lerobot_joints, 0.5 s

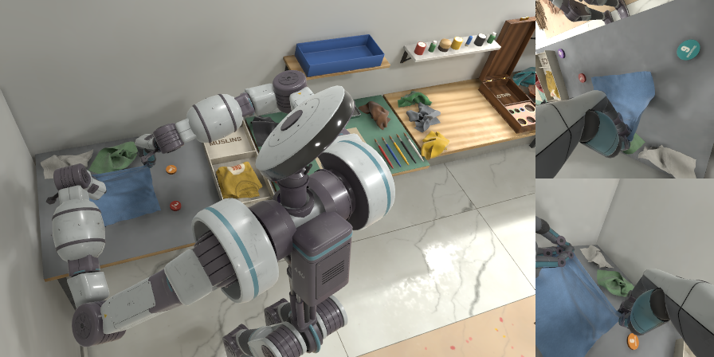R joints 95 20 -100 99 39 -71 85, 701 113 159, 0 1 -100, 99 12 0, 0, tips 21 53 152, 31 65 156, 6 55 152. L joints 36 39 -13 101 56 -76 -139, 749 341 153, 87 -4 -49, 42 57 71, 0, tips 18 -51 153, 30 -61 154, 6 -59 153. Torso joints 523. Base. Camera -381 511 1531, 45 -42 -78, -58 -81 10
{"right_j1.pos": 95.4, "right_j2.pos": 20.3, "right_j3.pos": -100.2, "right_j4.pos": 99.5, "right_j5.pos": 39.2, "right_j6.pos": -70.8, "right_j7.pos": 85.1, "right_grip.pos": 0, "right_thumb_x.pos": 21.0, "right_thumb_y.pos": 53.2, "right_thumb_z.pos": 152.4, "right_index_x.pos": 30.5, "right_index_y.pos": 65.1, "right_index_z.pos": 155.7, "right_middle_x.pos": 5.7, "right_middle_y.pos": 54.6, "right_middle_z.pos": 151.5, "left_j1.pos": 36.0, "left_j2.pos": 38.9, "left_j3.pos": -12.8, "left_j4.pos": 101.4, "left_j5.pos": 56.4, "left_j6.pos": -76.5, "left_j7.pos": -139.1, "left_grip.pos": 0, "left_thumb_x.pos": 18.4, "left_thumb_y.pos": -50.6, "left_thumb_z.pos": 152.9, "left_index_x.pos": 30.1, "left_index_y.pos": -61.2, "left_index_z.pos": 154.5, "left_middle_x.pos": 6.2, "left_middle_y.pos": -58.5, "left_middle_z.pos": 153.2, "t1.pos": 523.4, "forward.pos": 0.0, "left.pos": 0.0, "turn_left.pos": 0.0}

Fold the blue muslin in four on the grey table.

{"right_j1.pos": 94.1, "right_j2.pos": 19.4, "right_j3.pos": -101.3, "right_j4.pos": 91.0, "right_j5.pos": 39.1, "right_j6.pos": -64.3, "right_j7.pos": 81.4, "right_grip.pos": 0, "right_thumb_x.pos": 25.1, "right_thumb_y.pos": 80.6, "right_thumb_z.pos": 139.8, "right_index_x.pos": 28.6, "right_index_y.pos": 40.4, "right_index_z.pos": 145.1, "right_middle_x.pos": 6.8, "right_middle_y.pos": 50.6, "right_middle_z.pos": 149.0, "left_j1.pos": 41.1, "left_j2.pos": 34.8, "left_j3.pos": -16.4, "left_j4.pos": 91.9, "left_j5.pos": 53.9, "left_j6.pos": -73.7, "left_j7.pos": -143.1, "left_grip.pos": 0, "left_thumb_x.pos": 25.6, "left_thumb_y.pos": -82.2, "left_thumb_z.pos": 138.3, "left_index_x.pos": 28.2, "left_index_y.pos": -39.2, "left_index_z.pos": 144.4, "left_middle_x.pos": 6.9, "left_middle_y.pos": -50.2, "left_middle_z.pos": 148.4, "t1.pos": 523.6, "forward.pos": -0.1, "left.pos": 0.1, "turn_left.pos": 0.0}
